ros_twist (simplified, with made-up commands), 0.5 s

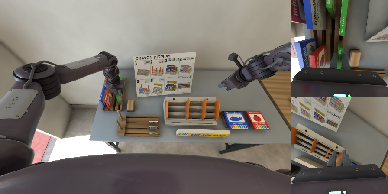R 511 -399 291, 39 0 -92, 52 -82 22, 18. L 580 183 101, -1 0 -100, -4 -100 0, 12. Base. Head 0 57. Camera 127 -2 772, 54 0 -84, 0 -100 0

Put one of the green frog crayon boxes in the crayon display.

right_twist: {linear: {x: 0.000, y: 0.000, z: 0.000}, angular: {x: 0.00, y: 0.00, z: 0.00}}
right_gripper: {position: 0.018}
left_twist: {linear: {x: 0.002, y: -0.002, z: 0.212}, angular: {x: 0.00, y: 0.00, z: 0.00}}
left_gripper: {position: 0.000}
cmd_vel: {linear: {x: 0.000, y: 0.000}, angular: {z: 0.000}}
head: {pan: 0.00, tilt: 0.00}
